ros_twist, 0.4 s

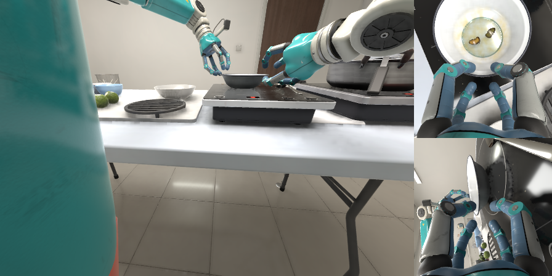R 527 274 870, 39 87 -30, -73 9 -67, 33, tips 0 -23 123, 23 0 123, 0 23 123, -23 0 123. L 555 495 874, 19 -51 -84, -46 -80 39, 36, tips 0 25 123, 24 0 123, 0 -24 123, -24 0 123. Camera 138 71 875, 57 69 -44, 77 -63 0

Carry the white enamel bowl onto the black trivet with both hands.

right_twist: {linear: {x: 0.020, y: 0.057, z: -0.033}, angular: {x: 0.03, y: -0.02, z: 0.00}}
right_gripper: {position: 0.033}
right_thumb: {thumb_x: 0.000, thumb_y: 0.000, thumb_z: 0.000}
right_index: {index_x: 0.000, index_y: 0.000, index_z: 0.000}
right_middle: {middle_x: 0.000, middle_y: 0.000, middle_z: 0.000}
right_ring: {ring_x: 0.000, ring_y: 0.000, ring_z: 0.000}
left_twist: {linear: {x: 0.008, y: -0.030, z: -0.032}, angular: {x: 0.01, y: 0.00, z: 0.00}}
left_gripper: {position: 0.036}
left_thumb: {thumb_x: 0.000, thumb_y: 0.000, thumb_z: 0.000}
left_index: {index_x: 0.000, index_y: 0.000, index_z: 0.000}
left_middle: {middle_x: 0.000, middle_y: 0.000, middle_z: 0.000}
left_ring: {ring_x: 0.000, ring_y: 0.000, ring_z: 0.000}
